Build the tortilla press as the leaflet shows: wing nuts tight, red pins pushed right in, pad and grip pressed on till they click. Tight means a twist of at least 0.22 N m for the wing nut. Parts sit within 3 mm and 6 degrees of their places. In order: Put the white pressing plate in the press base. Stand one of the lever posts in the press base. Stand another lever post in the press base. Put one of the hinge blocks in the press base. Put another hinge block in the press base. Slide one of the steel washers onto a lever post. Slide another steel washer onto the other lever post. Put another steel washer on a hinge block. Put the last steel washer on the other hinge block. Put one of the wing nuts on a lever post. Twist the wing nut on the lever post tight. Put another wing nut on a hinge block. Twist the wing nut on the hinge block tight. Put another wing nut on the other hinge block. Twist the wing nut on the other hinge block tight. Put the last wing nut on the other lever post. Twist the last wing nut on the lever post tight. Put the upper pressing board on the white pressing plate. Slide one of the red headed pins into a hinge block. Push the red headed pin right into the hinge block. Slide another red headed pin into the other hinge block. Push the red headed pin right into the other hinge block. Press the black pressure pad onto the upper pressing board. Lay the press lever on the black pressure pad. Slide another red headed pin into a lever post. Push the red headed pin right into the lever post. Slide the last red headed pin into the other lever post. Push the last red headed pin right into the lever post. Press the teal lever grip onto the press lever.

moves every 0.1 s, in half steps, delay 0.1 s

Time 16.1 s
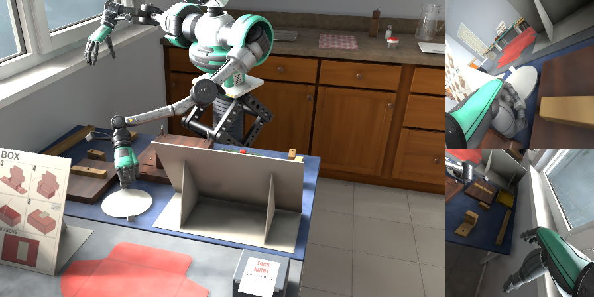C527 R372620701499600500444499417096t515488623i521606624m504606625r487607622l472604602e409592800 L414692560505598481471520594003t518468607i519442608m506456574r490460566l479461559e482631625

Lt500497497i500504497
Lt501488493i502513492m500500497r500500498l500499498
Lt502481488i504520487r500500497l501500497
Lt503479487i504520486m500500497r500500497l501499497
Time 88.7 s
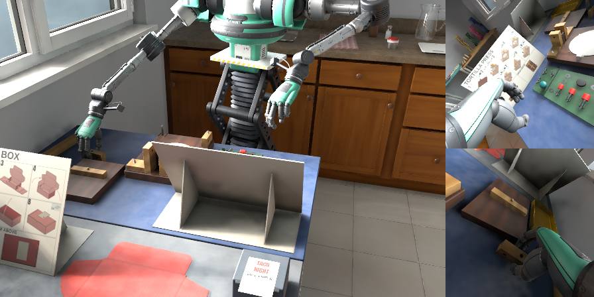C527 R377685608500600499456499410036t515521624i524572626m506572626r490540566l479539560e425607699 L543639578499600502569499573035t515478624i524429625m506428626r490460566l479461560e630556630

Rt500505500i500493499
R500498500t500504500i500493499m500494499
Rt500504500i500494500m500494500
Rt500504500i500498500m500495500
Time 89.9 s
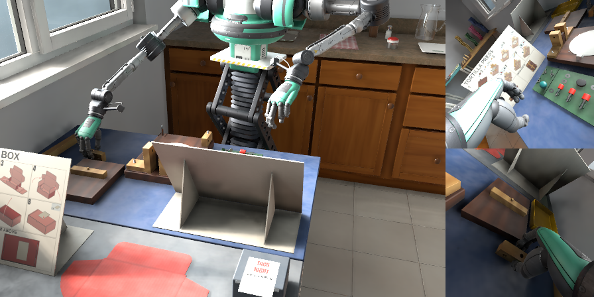C527 R377686608500600499456499410019t515529624i524562626m507563625r491540561l479539556e425607699 L543639578499600502569499573035t515478624i524429625m506428626r490460566l479461560e630556630

hold
R500496500500502500500r500501497l500500498
R503474503500504500500
R511452506500510500500
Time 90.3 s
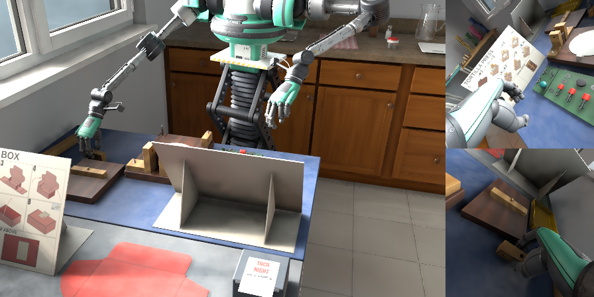C527 R377685608500600499455500411019t515529624i524562626m506562625r491540558l479540553e424607701 L543639578499600502569499573035t515478624i524429625m506428626r490460566l479461560e630556630

R528438516500532500500r499501499l500501499
R546436526500554500500e497524563
R562444536500568500500
R571456539500578500500m500491496r500501499l500501499
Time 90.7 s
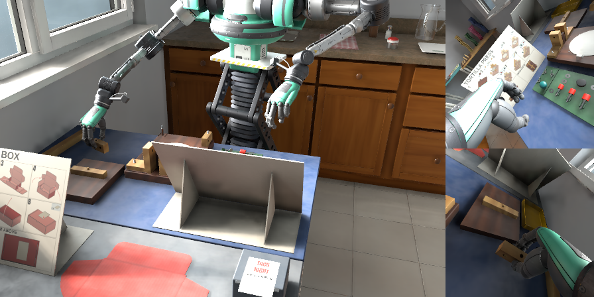C527 R384672612500600499432499427019t515529624i524562626m506562625r490541557l478541552e423611714 L543639578499600502569499573035t515478624i524429625m506428626r490460566l479461560e630556630

R580462545500582500500
R589466550501582498500
R597468555503578499500
R603470557503572499500
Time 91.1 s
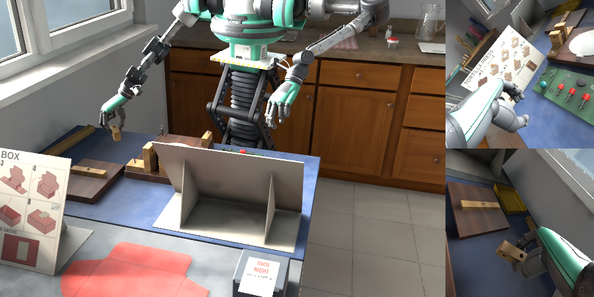C527 R402664623499600497403499478019t515529624i524562626m507562625r490542556l478542551e431619716 L543639578499600502569499573035t515478624i524429625m506428626r490460566l479461560e630556630

R606472560503560499500e546530490
R607474558505548498500e553532495
R589482548505532498500e604552498
R569494539503518499500e634556504
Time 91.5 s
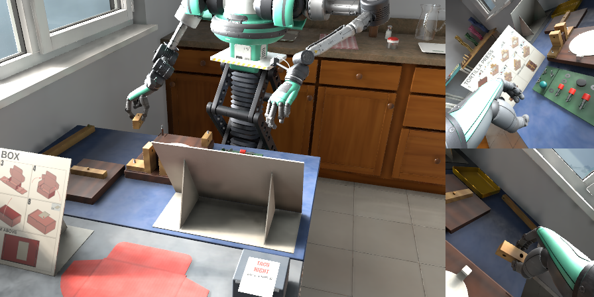C527 R423658635499600497402499518019t515529624i524562626m507562625r490542556l478542551e445627716 L543639578499600502569499573035t515478624i524429625m506428626r490460566l479461560e630556630

R558502535504512499500e626542510
R553506531504510499500e602524510
R546520526503506499500e569514515
R535534521
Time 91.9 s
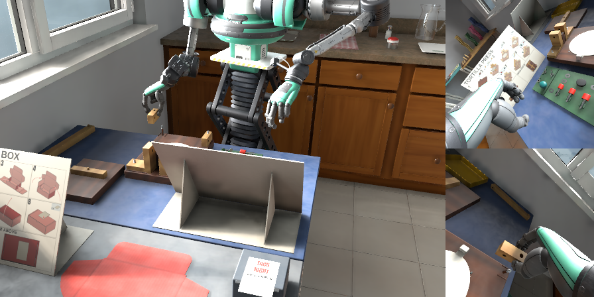C527 R435658642499600498404500528019t515529624i524562626m507562625r490542556l478542551e467634719 L543639578499600502569499573035t515478624i524429625m506428626r490460566l479461560e630556630

R521530512
R507518505
R502508501
hold
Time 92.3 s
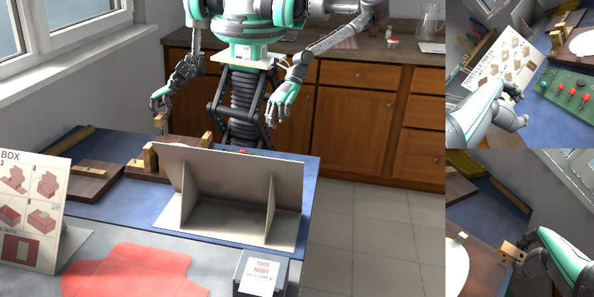C527 R439663645499600499404500528019t515529624i524562626m507562625r490542556l478542551e469634722 L543639578499600502569499573035t515478624i524429625m506428626r490460566l479461560e630556630

hold
hold
hold
R499500497499504502500
R498502495496508505500
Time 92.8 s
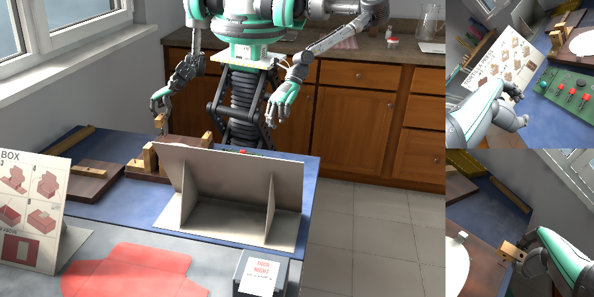C527 R438663644499600499404499529019t515529624i524562626m507562625r490542556l478542551e469634721 L543639578499600502569499573035t515478624i524429625m506428626r490460566l479461560e630556630

R498504495494508504500
R499508497
R501510498
R500510500
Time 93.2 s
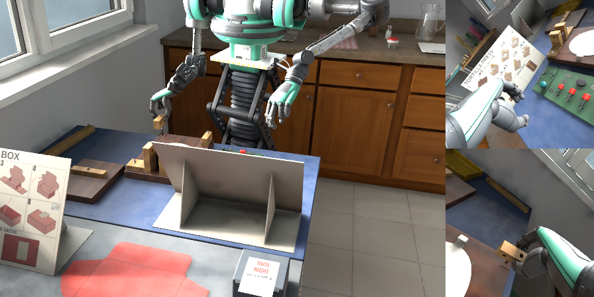C527 R438665643497600496405498532019t515529624i524562626m507562625r490542556l478542551e470634721 L543639578499600502569499573035t515478624i524429625m506428626r490460566l479461560e630556630

R500510500
R500510500
R500510500
R500510500
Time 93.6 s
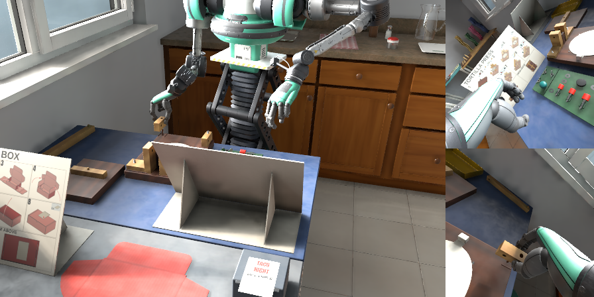C527 R438667643497600496405498532019t515529624i524562626m507562625r490542556l478542551e470634721 L543639578499600502569499573035t515478624i524429625m506428626r490460566l479461560e630556630

R500510500
R501510503
R501510503
R500512500
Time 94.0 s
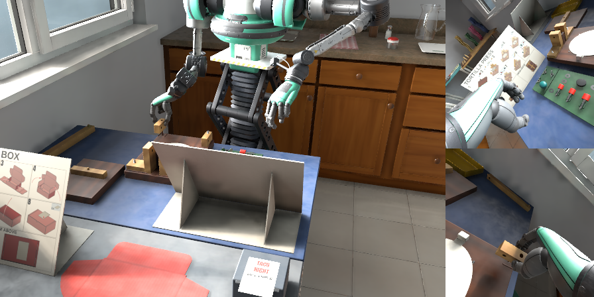C527 R438670644497600496405498532019t515529624i524562626m507562625r490542556l478542551e471634722 L543639578499600502569499573035t515478624i524429625m506428626r490460566l479461560e630556630

R500512500
R500510500
R500510500
R500510500
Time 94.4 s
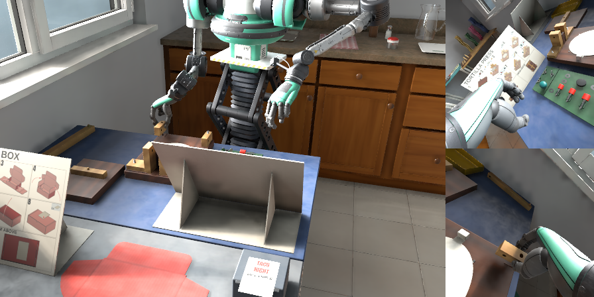C527 R438672643497600496405498532019t515529624i524562626m507562625r490542556l478542551e471635722 L543639578499600502569499573035t515478624i524429625m506428626r490460566l479461560e630556630

R500510500
R500510500
R500510500
R500510500
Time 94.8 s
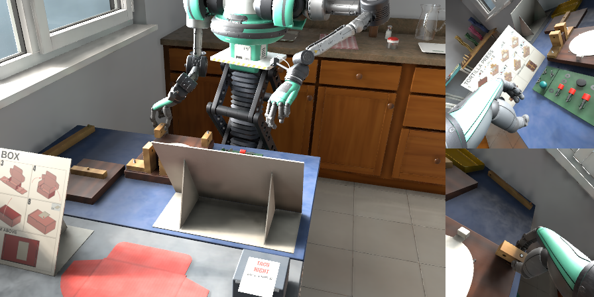C527 R438675643497600496405498532019t515529624i524562626m507562625r490542556l478542551e471635722 L543639578499600502569499573035t515478624i524429625m506428626r490460566l479461560e630556630

R500510500
R502510501
R500510500
R500510500
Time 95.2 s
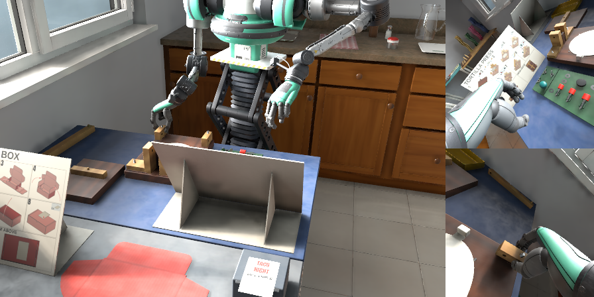C527 R438677643497600496405498532019t515529624i524562626m507563625r490542556l478542551e472635723 L543639578499600502569499573035t515478624i524429625m506428626r490460566l479461560e630556630

R500508500t504521493m499491497r500501500
R500500500
hold
R500500500
hold
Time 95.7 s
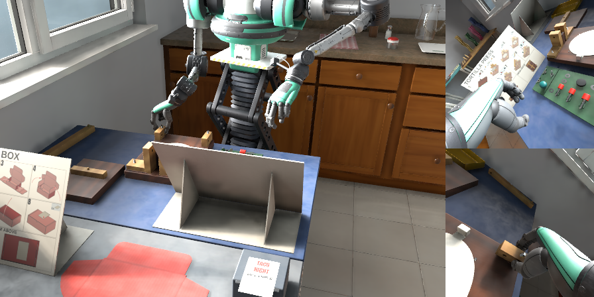C527 R438677643497600496405498532019t515529624i524562626m506563625r490543556l478542551e472635723 L543639578499600502569499573035t515478624i524429625m506428626r490460566l479461560e630556630

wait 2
Rt502516495i499491497m499492497
R503500499t501506499i500496499m500497499
Rt500499500i500501500m500501500
Rt500499500
Rt500498500i499502500m500501500
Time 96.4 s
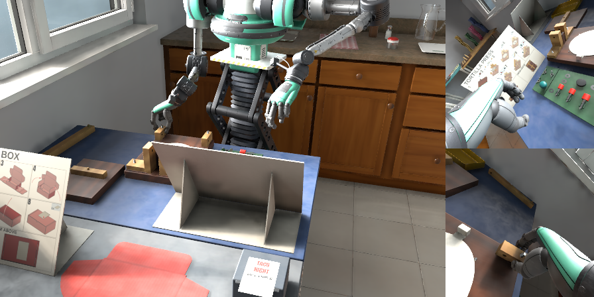C527 R438677643497600496405498532022t515528624i524564626m506565626r490543556l478542551e472635722 L543639578499600502569499573035t515478624i524429625m506428626r490460566l479461560e630556630

Rt500498500i500502500m500502500
Rt500495500i500506500m500505500r500500501l500500501
Rt500495500i500507499m500507499r500499502l501498503
Rr500498506l501497503
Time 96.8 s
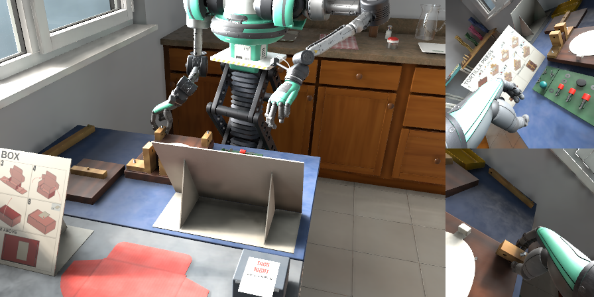C527 R438677643497600496405498532030t515524624i524569626m506569626r490543557l478542552e472635722 L543639578499600502569499573035t515478624i524429625m506428626r490460566l479461560e630556630

Ri500502500m500502500r500499504l501497504
R499498502l500499505
R499486502r500500502l500501504
R500474500l500501503
